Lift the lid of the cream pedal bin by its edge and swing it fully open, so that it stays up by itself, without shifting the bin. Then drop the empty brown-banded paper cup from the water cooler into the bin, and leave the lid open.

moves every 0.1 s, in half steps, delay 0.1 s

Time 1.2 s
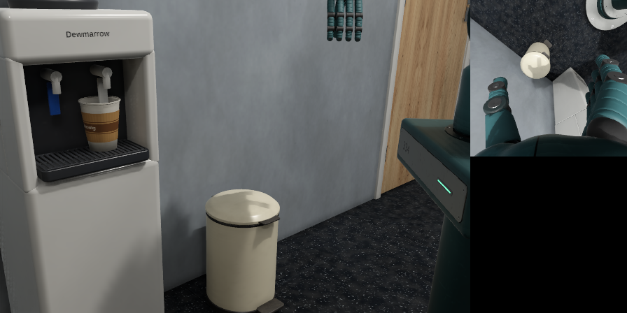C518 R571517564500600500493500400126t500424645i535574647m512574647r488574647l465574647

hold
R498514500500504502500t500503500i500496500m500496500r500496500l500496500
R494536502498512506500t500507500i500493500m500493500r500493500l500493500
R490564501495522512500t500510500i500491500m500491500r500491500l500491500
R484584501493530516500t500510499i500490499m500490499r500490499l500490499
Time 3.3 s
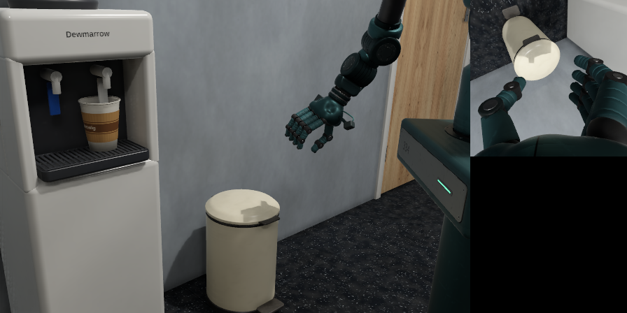C518 R552598564445583505424452457072t500454645i535544646m512544646r488544646l465544646

R480588497493536520500
R480590497493536520500
R480590497493536520500
R480588495493534520500
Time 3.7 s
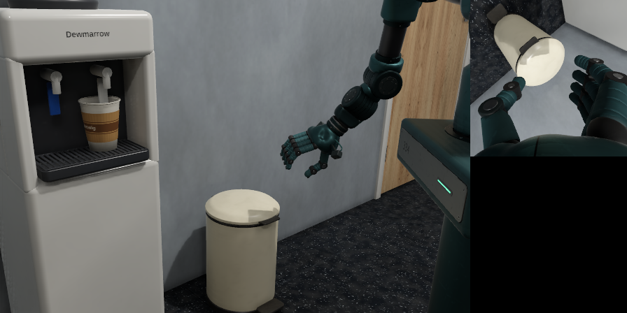C518 R548613564437577513423441476072t500453645i535544646m512544646r488544646l465544646

R480588495493534520500
R480586495493534520500
R478588493493536520500
R478586493493536520500
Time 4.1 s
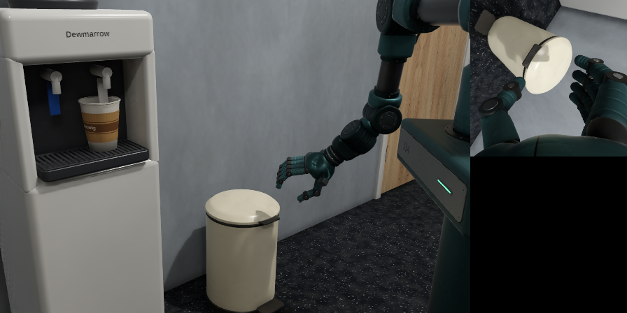C518 R544630563432569524428430498072t500453645i535544646m512544646r488544646l465544646

R478584495495534520500
R480582497495534520500
R478576501495536520500
R478574505495536520500
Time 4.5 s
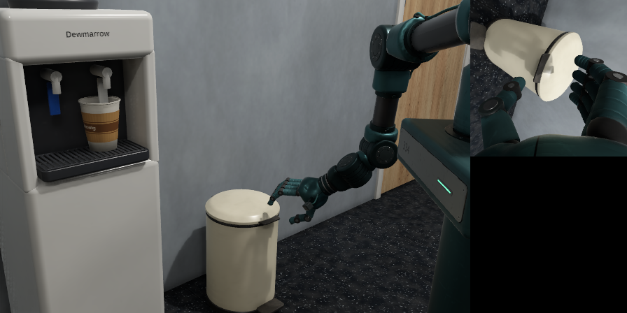C518 R540647563431562537440422518072t500453645i535544646m512544646r488544646l465544646

R479558509497530518500
R485540509497522514500
R490520507500514508500
hold
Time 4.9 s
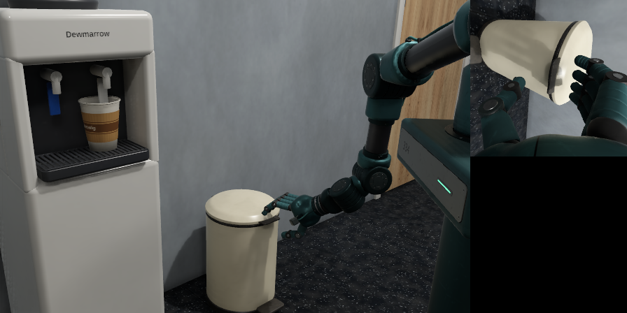C518 R536657564432555548454417530072t500453645i535544646m512544646r488544646l465544646

R498502502
hold
hold
R489500515502504502500
R476500531502508504500
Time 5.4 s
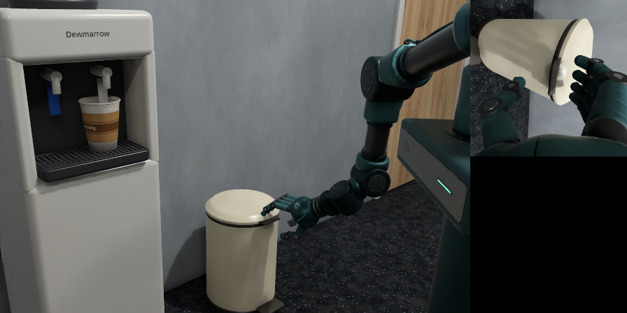C518 R535657565433554550455416531072t500453645i535544646m512544646r488544646l465544646

R465498542504510504500
R465492542504510504500
R474480534504508504500
R483468521502508504500
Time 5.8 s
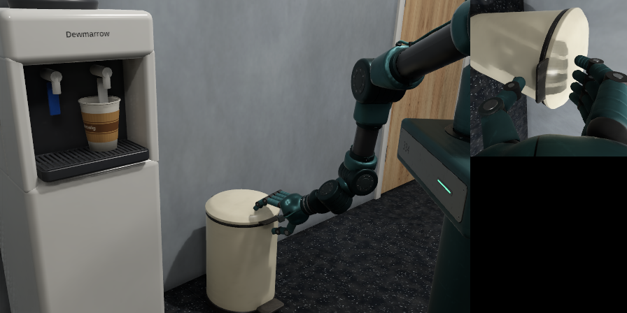C518 R529657573434551555460414532072t500453645i535544646m512544646r488544646l465544646

R493456510502508504500
R498450504504508504500
R498438504504508504500
R496428506504508504500
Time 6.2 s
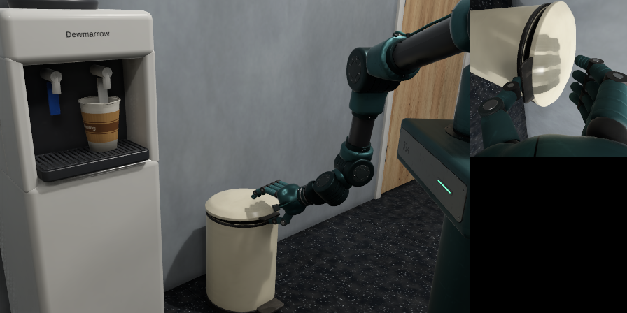C518 R528648575436548559464413532073t500453645i535544646m512544646r488544646l465544646

R491410511504508504500
R487398517504508506500t500501499
R480392525504506506500t500502499
R476392531506506506500
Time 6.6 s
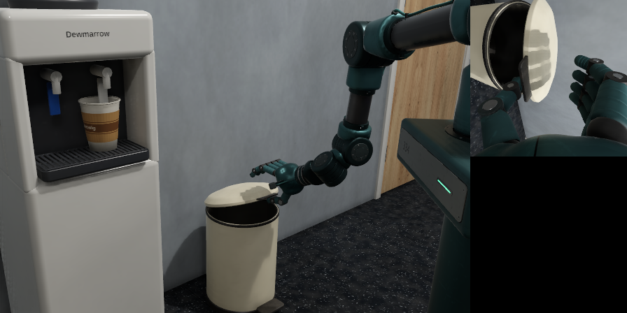C518 R526630577437545564469411532074t500452644i535544646m512544646r488544646l465544646

R468396540506504504500
R459400546504504504500
R455406553504504504500t500503500
R448412559506504504500
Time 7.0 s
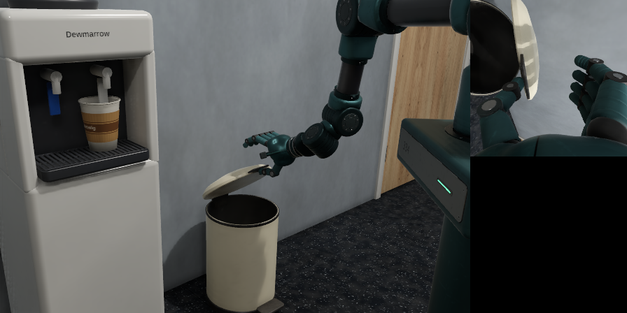C518 R518607587438540568473408530073t500453644i535544646m512544646r488544646l465544646

R444420567506502504500
R438426570506502504500
R435438576506504504500
R433450576508504504500
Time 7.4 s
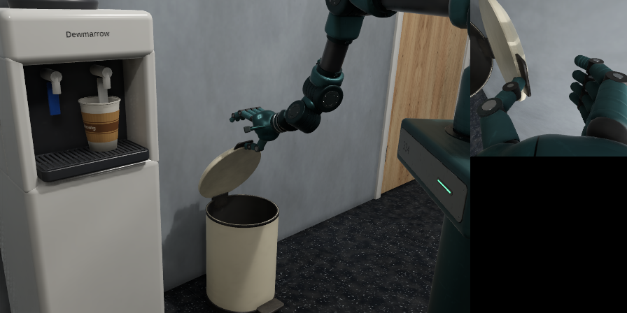C518 R506592601438535570477406527073t500453644i535544646m512544646r488544646l465544646

R435460576508506504500t500503501
R440472570508506504500
R444482561508506502500
R455492551508506502500
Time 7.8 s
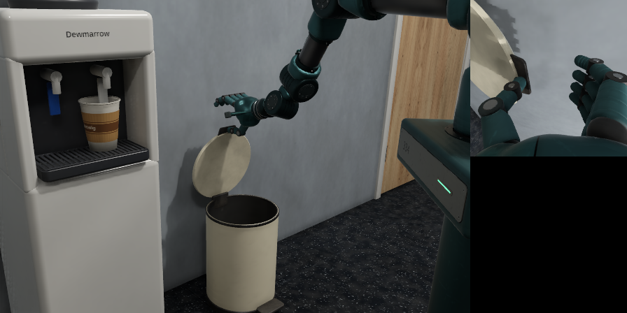C518 R495586614439530573480405523071t500455645i535544646m512544646r488544646l465544646

R461496542508506502500t500501500
R472502534506506502500t500499500
R476502527504504502500
R483502519504502502500t500498500
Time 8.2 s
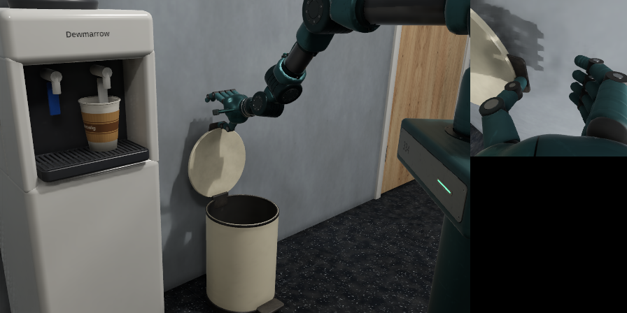C518 R488585622441526577483403520070t500455645i535544646m512544646r488544646l465544646

hold
hold
R500500500500502500500
hold
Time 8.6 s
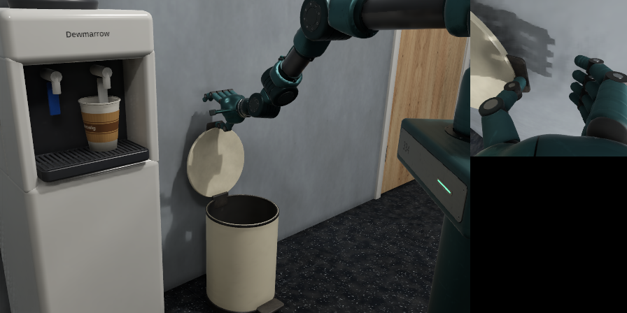C518 R486585624441525577483403518072t500454645i535544646m512544646r488544646l465544646

hold
hold
R505496480502498492500t500496500i500504500m500504500r500504500l500504500
R511494455505498482500t500493500i500507500m500507500r500507500l500507500
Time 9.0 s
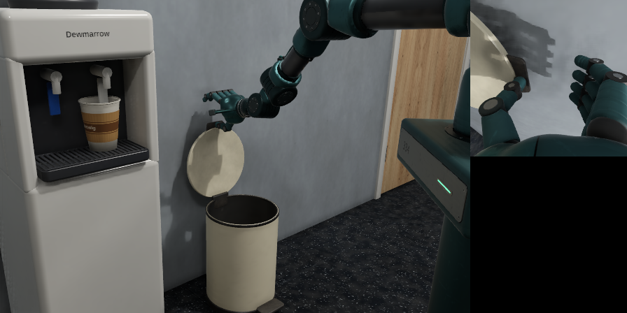C518 R486585623442525577482403518073t500454645i535545647m512545647r488545647l465545647

R507488420506496474500
R500488396508496470500
R495486383508494468500
R491488381508494468500
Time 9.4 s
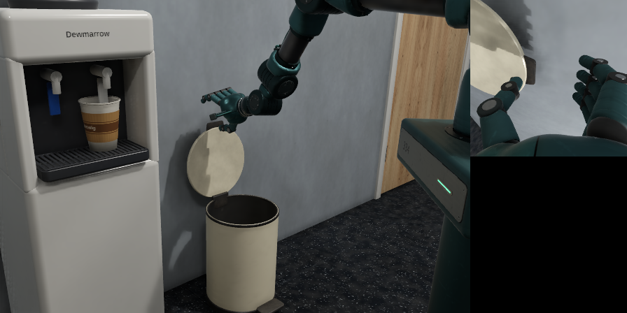C518 R487583607445531577466407513084t500448645i535550647m512550647r488550647l465550647

R491486383508492470500
R489486383508490472500
R491486383508490474500
R489488381508488474500
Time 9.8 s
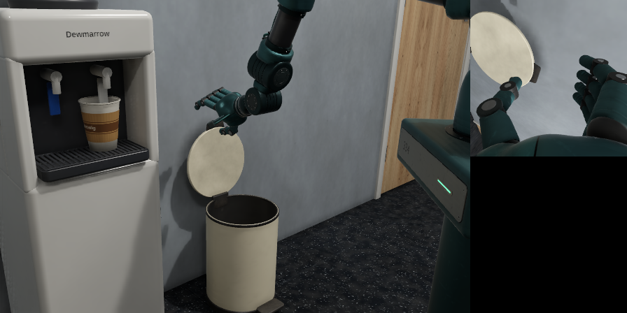C518 R486580584446537576448415505085t500448645i535550646m512550646r488550646l465550646

R491488381506488474500
R495486381506488474500
R497484382508486474500
R497484382508484474500
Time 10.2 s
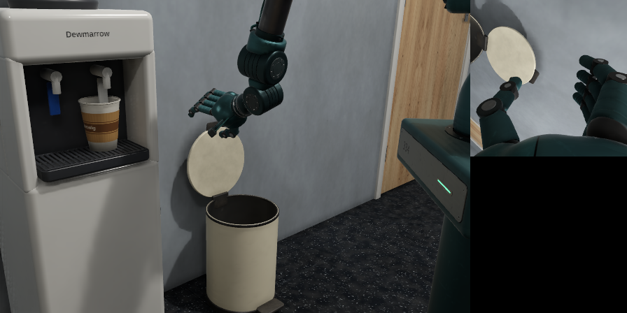C518 R485577557446543573433426494085t500448645i535551646m512551646r488551646l465551646

R499486384506484474500
R499484382505484476500
R499484384507482476500
R495484385507482476500
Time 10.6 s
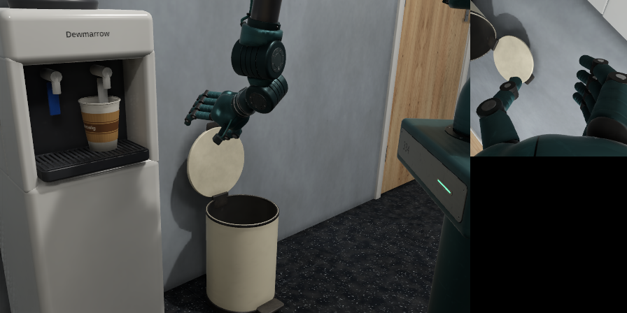C518 R485574534445549568423438483085t500448645i535551646m512551646r488551646l465551646

R491482385507480476500
R485482385509480477500
R477484384511480477500
R467484388513482479500
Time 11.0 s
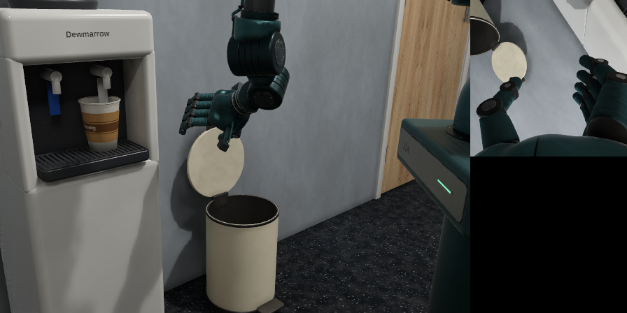C518 R483571514445553564418451470085t500448645i535551646m512551646r488551646l465551646

R452486397515482481500
R440488404517484481500
R421490415521486483500
R408490428523488485500
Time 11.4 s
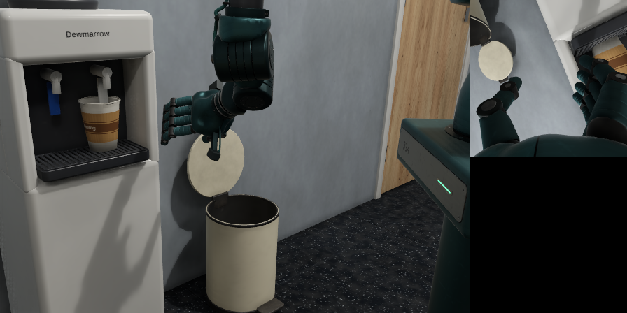C518 R473568494444554563417466455085t500448645i535551646m512551646r488551646l465551646

R399492444523488487500
R396492456521490487500
R413494473517492491500
R439496486512494495500
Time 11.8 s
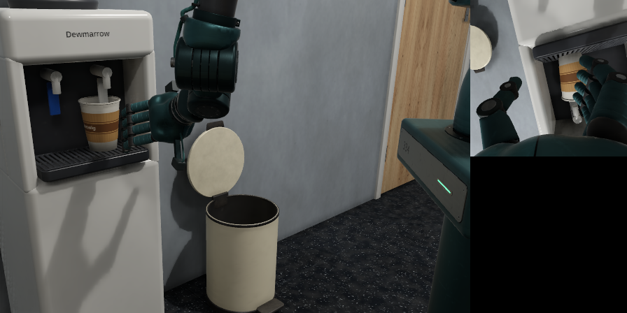C518 R453566483444549567418481445085t500448645i535551646m512551646r488551646l465551646

R470498496
R488498499
R500500502500500500500
hold
R500500500
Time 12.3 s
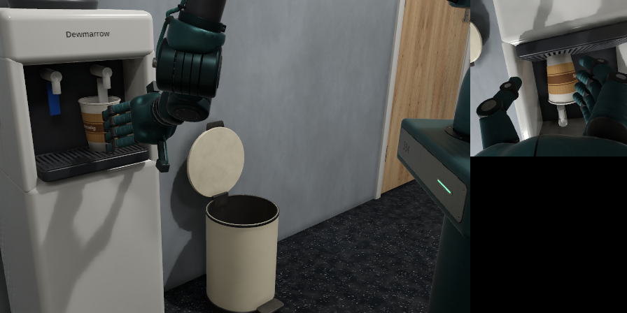C518 R448566482444547568419485443085t500448645i535551646m512551646r488551646l465551646

R488500503504498498500
R465498512512494495500
R447498523518492493500
R438500530521492491500
